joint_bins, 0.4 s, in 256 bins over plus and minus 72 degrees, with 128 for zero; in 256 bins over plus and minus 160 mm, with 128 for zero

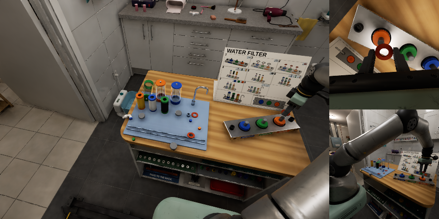R joints 49 54 39 70 -34 67 -63, 610 -295 119, 0 0 -100, -82 57 0, 37. Torso joints 505. Base. Camera 7 167 712, 63 14 -77, 22 -98 0

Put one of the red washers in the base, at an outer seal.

127 132 125 126 129 126 133 74 128 128 128 128
